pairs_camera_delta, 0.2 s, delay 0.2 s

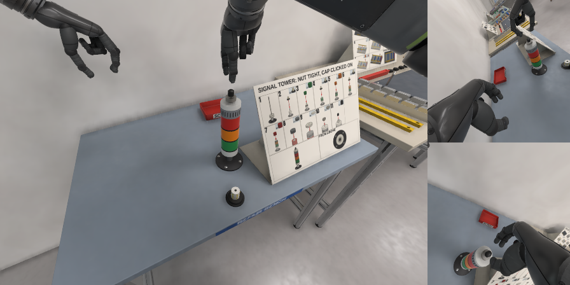R 41 -165 404, 5 74 68, -6 -67 74, 30, tips 15 24 124, 24 69 125, 6 69 125, -10 40 66, -22 39 59. L -283 -185 429, 5 74 67, -78 45 -44, 40, tips 15 -19 124, 24 -74 126, 6 -74 125, -10 -40 66, -21 -39 59. Base. Head 13 31. Camera 464, -4 -74 -67

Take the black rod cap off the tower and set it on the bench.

R: position x=+3 y=+27 z=+25 rotation rx=-0.1 ry=+0.0 rz=+0.0 grip=-8 thumb thumb_x=+1 thumb_y=+3 thumb_z=+1 index index_x=+0 index_y=-3 index_z=+0 middle middle_x=+0 middle_y=-2 middle_z=+0 ring ring_x=+0 ring_y=+0 ring_z=+0 little little_x=+0 little_y=+0 little_z=+0 | L: position x=+0 y=+0 z=-1 grip=+1 index index_x=+0 index_y=+0 index_z=+0 middle middle_x=+0 middle_y=+0 middle_z=+0 ring ring_x=+0 ring_y=+0 ring_z=+0 little little_x=+0 little_y=+0 little_z=+0 | base forward=+0 left=+0 turn_left=+0.0
